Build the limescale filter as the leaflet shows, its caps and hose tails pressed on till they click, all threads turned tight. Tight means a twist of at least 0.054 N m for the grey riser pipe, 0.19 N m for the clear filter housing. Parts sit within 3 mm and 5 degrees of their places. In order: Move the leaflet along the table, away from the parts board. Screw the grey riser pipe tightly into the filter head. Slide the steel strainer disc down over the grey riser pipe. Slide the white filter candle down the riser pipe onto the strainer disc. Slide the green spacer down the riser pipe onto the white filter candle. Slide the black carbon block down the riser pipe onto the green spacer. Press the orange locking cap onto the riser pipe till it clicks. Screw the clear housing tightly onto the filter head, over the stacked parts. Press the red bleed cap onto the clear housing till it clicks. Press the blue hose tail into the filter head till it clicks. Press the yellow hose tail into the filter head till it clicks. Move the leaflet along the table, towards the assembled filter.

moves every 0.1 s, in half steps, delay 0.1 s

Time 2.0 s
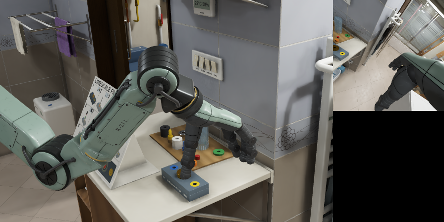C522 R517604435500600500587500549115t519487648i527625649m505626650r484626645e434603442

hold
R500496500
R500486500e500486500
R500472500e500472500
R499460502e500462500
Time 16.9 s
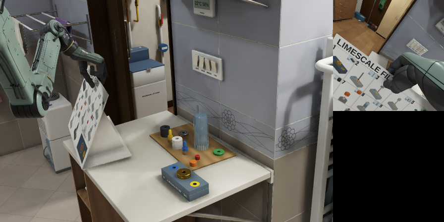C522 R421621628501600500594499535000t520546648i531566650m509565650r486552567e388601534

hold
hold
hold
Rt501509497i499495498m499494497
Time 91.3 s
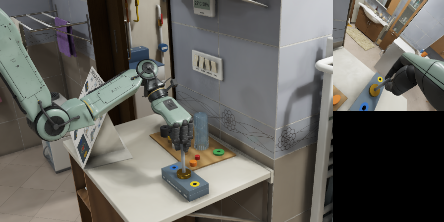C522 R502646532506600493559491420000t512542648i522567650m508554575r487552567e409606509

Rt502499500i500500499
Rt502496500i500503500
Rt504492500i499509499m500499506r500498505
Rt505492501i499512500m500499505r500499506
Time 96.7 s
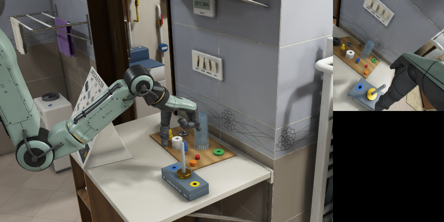C522 R503636534508600505584491554080t519489648i519622649m508553589r487549580e401622495

R506514595495480497500t500510500i500493499
R506512600498478496500t500511500i500495499
R505514601497478498500t500511500i500497498
R507514603497478498500t500509498i500496499
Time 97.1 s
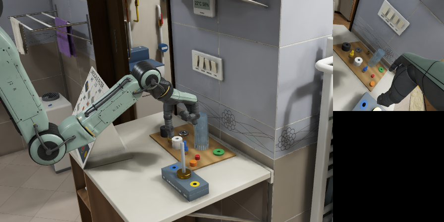C522 R504640556509600502574492567058t519504649i520610650m508553589r487549580e407620500

R508514601498476496500t501510493i500493500
R507514603498476496500t502511485i500490495
R505512601498478496500t502510482i500489489
R505512601498478496500t501504490i502490485
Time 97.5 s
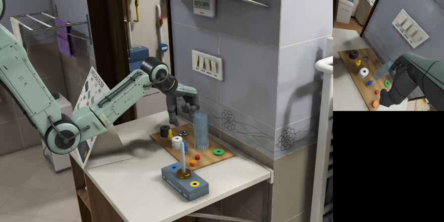C522 R506643576510599500562493578042t521517642i520602649m508553589r487549580e415617509

R506514600498476499500t500503494i501494491
R508514601498476499500t501506497i500499507m500500499r500500499
R508516601498478496500t500501498i499503503m499500500r500499500
R505526597498476496500t500499501i501498495
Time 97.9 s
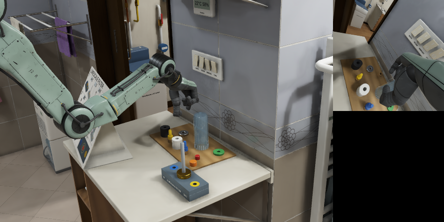C522 R507646601512599499546495589029t522525629i520593642m508553589r487549579e423612520

R505536590498474496500t499503502i501492494m500500498r500500498
R505550573498474496500t500511500i502486496m500500496r500500496
R505562558498476496500t501515496i502485496
R503568538498478496500m500500496r500500496
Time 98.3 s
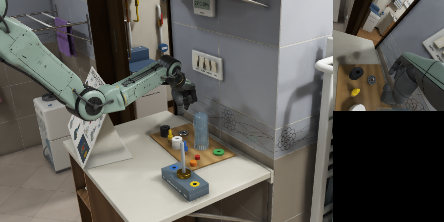C522 R508655619514599498528498596018t522531630i522582635m508553586r487548577e431603532

R503572524498478496500t500491500i500507496m500499500r500500499
R501572513499480497500t500489502m500500503r500500504
R501564506499484497500t500487502i499512499m500500505
R502548501499490497500
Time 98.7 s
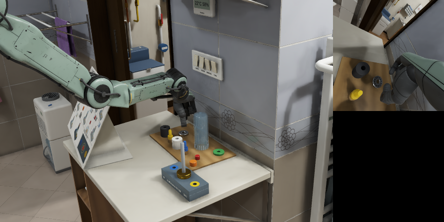C522 R508669624516599498514500599020t522529628i523584631m508552586r487548576e437596538

R501524498t500497500m500500502
hold
hold
hold
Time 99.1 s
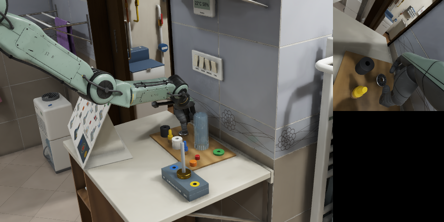C522 R509675624517598498510500600029t522523629i522589631m508552589r487548579e439594540

hold
hold
hold
hold
hold
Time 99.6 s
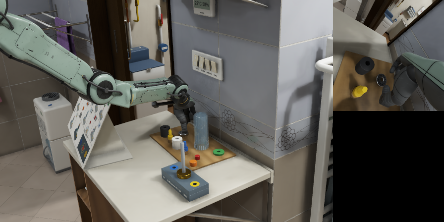C522 R509675624517598498510500600029t522523629i522590631m508552589r487548579e439594540

R500498500
hold
hold
R494520498
R488540499
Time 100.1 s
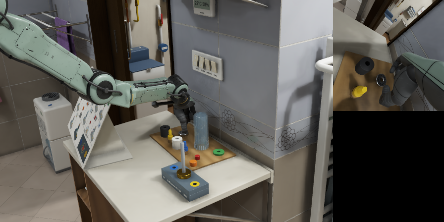C522 R509675624517598498510500600029t522523629i522590631m508552589r487548579e439594540

R490542501
R497526501
R500514500
R499508497
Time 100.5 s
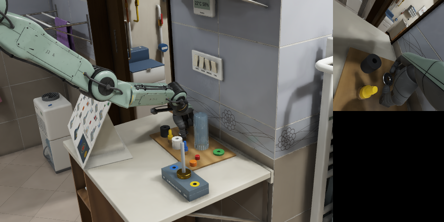C522 R507682625518598499510500600028t522523629i522589630m508552589r487548579e440592541

hold
Ri499501501
Rt500502500i500499501
Rt500505500i500496501
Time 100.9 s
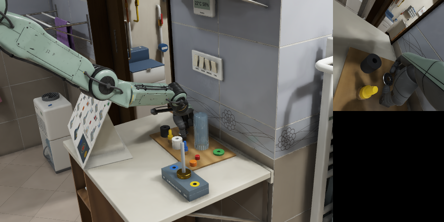C522 R507682625518598499510499600028t522523629i522589629m508552589r487548579e441591542

Rt500505500
Rt500505500i500496501
Ri500496501
Rt500498500i500499501
Rt500499499i500499500
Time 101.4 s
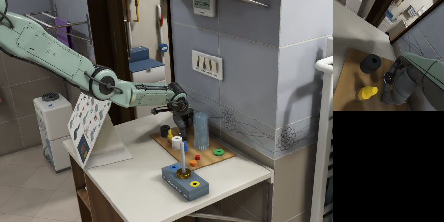C522 R507682625518598499510499600021t522529629i522585630m508552589r487548579e441591542

Rt500502499i500496499m500500497r500501497
Rt501506498i501493498m500500496r500500496
Ri501494499
Rt501506499m500500496r500500497
Ri501495500m500500496r500500497
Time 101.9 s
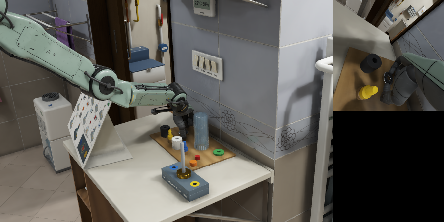C522 R507683625518598499510499600020t523529628i523584629m508552586r487548576e441591542

Rt500505499r500500497
Rt500505499m500500496r500501497
R498498496i501494499r500501497
R498484496t500506499m500500496r500501497
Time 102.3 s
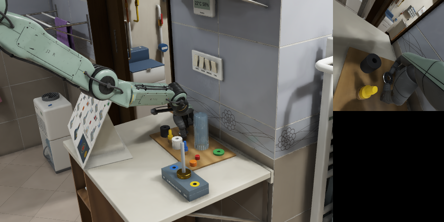C522 R507682625518598499510499600019t523530628i523584629m508553581r487549572e441591542

R499462497500502500500
R501442498500504500500t500504499i500495499m501501497r500501498
R498430492500506500500t500503499i500496499
R498426484500508500500t500504499i500495499m500501499r500502499
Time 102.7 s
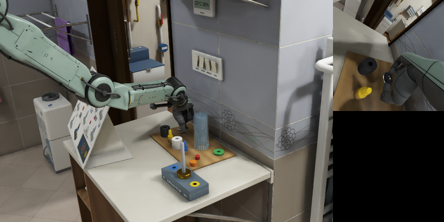C522 R507675624517598499511500599020t523530629i523583630m508553577r487550569e437596538

R499428473499510502500t500505498i501494498
R500428460499510502500t500506498
R499432444499510502500t500507498i501493498
R498442427499510502500
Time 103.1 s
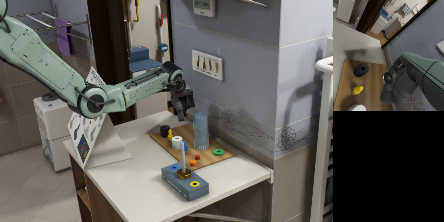C522 R507659618517598498518499598020t522529629i523583630m508554576r487552568e432603532

R498452412499510502500
R498464405499510502500
R497472402499510502500
R497476402497510501500
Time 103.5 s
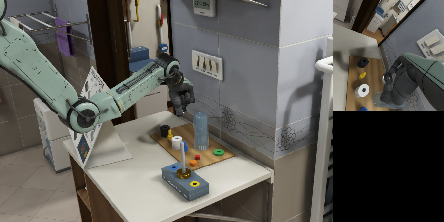C522 R506648600517599497525499597020t522529629i523583630m508554576r487552568e426610522

R497474402497510501500
R498474401499510502500
R498476401499510502500
R498476401497510501500
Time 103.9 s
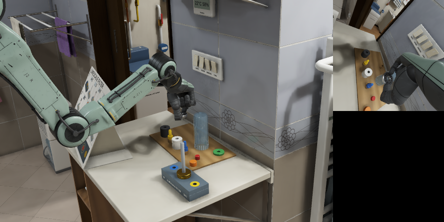C522 R505642579517598496533499595020t522529629i523583630m508554576r487552568e421615512

R497474402497510501500
R497474402499508502500
R497476402499508502500
R497474402497510501500
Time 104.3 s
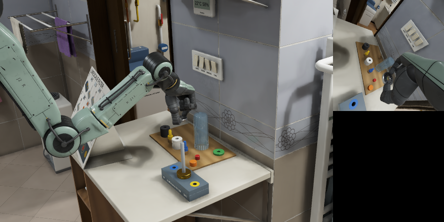C522 R505636558516598494539499592020t522529629i523583630m508554576r487552568e416618504

R499484403497510501500
R499508411499512502500
R498532427499512502500
R499544458497510501500t500506498r500500499
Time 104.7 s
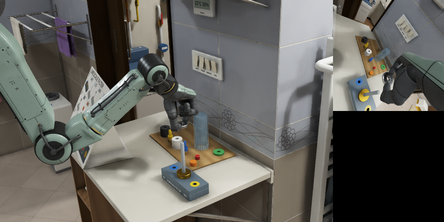C522 R504633537516599493546499589020t522529629i523583630m508554576r487552568e412619497

R499544483497506501500i501494498m500500499
R501526496t500505499i501495498
Rt500503500i501497499m500500501r500500501
Rt500503499m500500502r500499502
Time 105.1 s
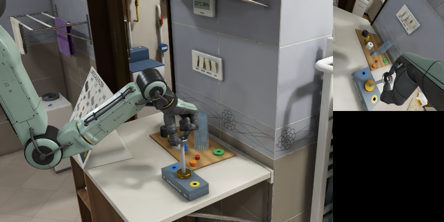C522 R504641531515599492550500586020t522529629i523583630m508554575r487552567e407621495

R500500500m500500503
Rr500499502
Rm500499502
hold
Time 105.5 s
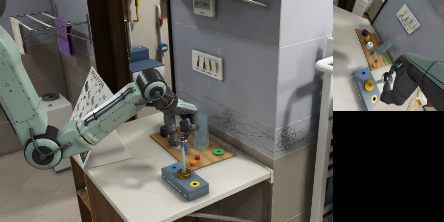C522 R504641531515598491551500586020t522529629i523583630m508554578r487551569e407621496

hold
R502506501
R503512502
R502514501
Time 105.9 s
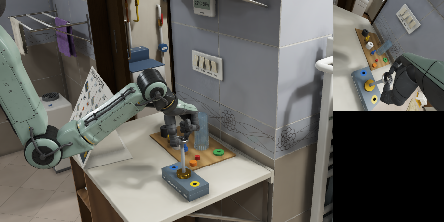C522 R504642531515598491551500586020t522529629i523583630m508553579r487551570e407621496

R500512500
hold
R502504501i500496498
Rm500501499
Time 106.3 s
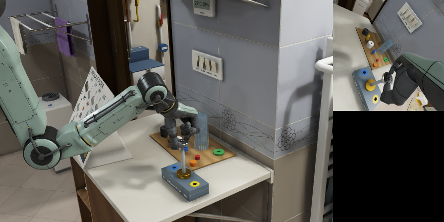C522 R504644531515599491551500586020t522529629i523583630m508553579r487551570e406621495

hold
R500502500t501505499i501495499m500501498r500500499
R500510500502500504500t501506499r500501498
R500516500506500509500i501494498m500500498
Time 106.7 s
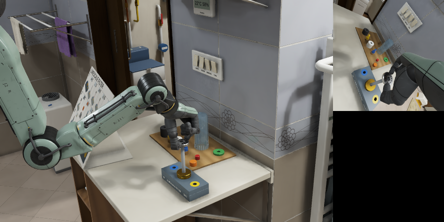C522 R504645531515598491550500586020t522529629i523583630m508554578r487551570e406621495

R503516499511500517500
R503514499515500524500
R503516499516500530500
R503520499516500530500t500507498
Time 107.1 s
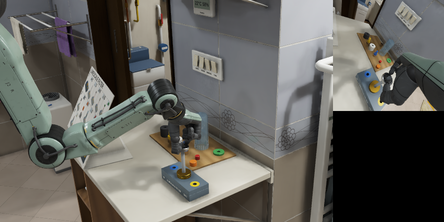C522 R504648531500600501550499586020t523529629i523582630m508554576r487552568e411620495

R502530501516500530500i501494498
R500540500518500531500
R500544500518500531500
R499546502516500527500
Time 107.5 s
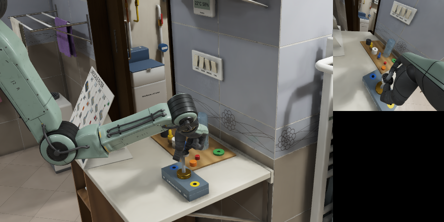C522 R503655532477596514550500586020t522529629i523582630m508554576r487552568e420617493

R499546502513502520500
R499544502507502514500
R498544503503500507500
R498544503
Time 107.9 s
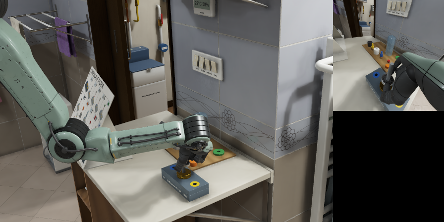C522 R503664532463591522551500586020t522529629i523582630m508554576r487552568e426615492

R498538503
R498526503
hold
hold
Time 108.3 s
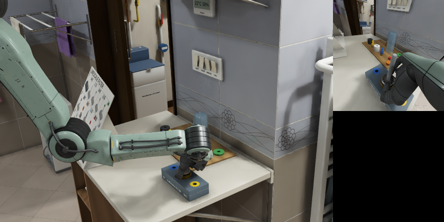C522 R503670532463590522551499586020t522529629i523582629m508554576r487552568e427614492

R499506502
hold
Rt501506498i500496499
Rt500502500i500499500
Rt500499500i500501500
hold
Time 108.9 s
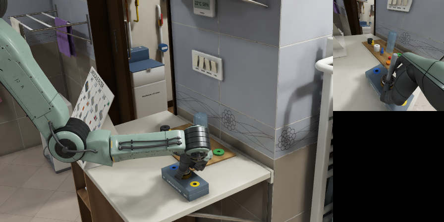C522 R503670532464591522551499586020t522529629i523582629m508554576r487552568e427614492

Rt500499500i500501500
Rt500498500i500501500
Rt500496501i500503500
Rt499494500i499506500m500499504r500499503
Rt499494501i499505501m500499508r500498507
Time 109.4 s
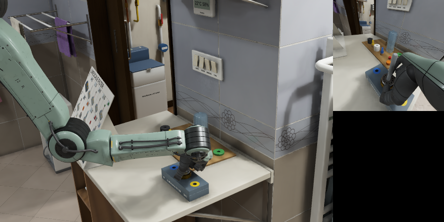C522 R503671532463590522551500586024t522526629i523585629m508554576r487552568e427614492

Rm500498509r500497508
R498498499m500500507r500498507
R500476500t500501500m500500505r500499505
R500454500
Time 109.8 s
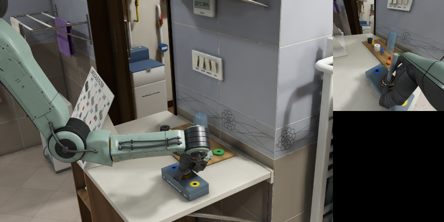C522 R502671532463591522551500586031t522521629i522589630m508552586r487548576e426615492

R500442500t500502499m500500502
R500440500498500496500
R500442500492500487500
R500446500485500478500
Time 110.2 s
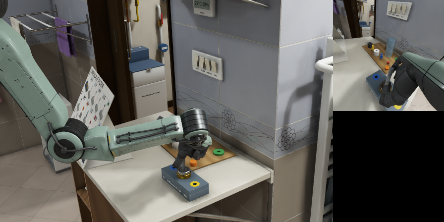C522 R503658532467592520551500586029t522523629i522589630m508552589r487548579e425615492

R499448502484500473500
R496448502486500474500
R497446501487500477500
R500446500487498480500
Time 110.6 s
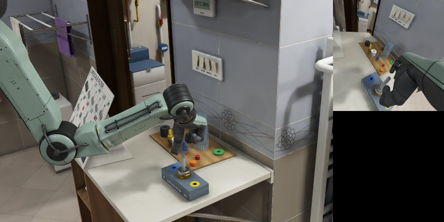C522 R503646532485598509551500586028t522523628i522589630m508552589r487548579e419617494

R503448499
R500456500
R500474500500500500500
hold
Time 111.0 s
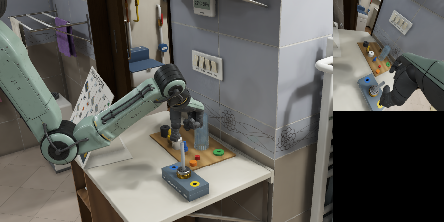C522 R503636532492600505551500586028t522523628i522589630m508552589r487548579e420617495

R500500500
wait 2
Rt501498504i500504506m500500505
Rt501489515i501515517m499506527
Rt500476519i502528518m498534551
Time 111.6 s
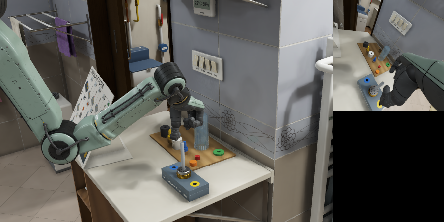C522 R504635532493600505551500586029t522523629i522589631m508552589r487548579e420617495

Rt501469513i505529510m497563551
Rt498476505i507515503m499559532
Rt497488500i507506500m503538508
Rt497496499i504502500m503518500
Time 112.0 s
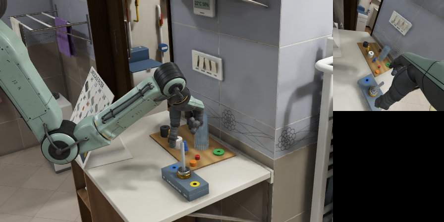C522 R504635532493600505551500586105t522491648i527623649m505608650r487548579e420617495

hold
R499498504t500501500i500498500m501497500
R497496529498498499500t500505501i500494501m500491500
R495494559498498496500t500508501i500491500m500488500
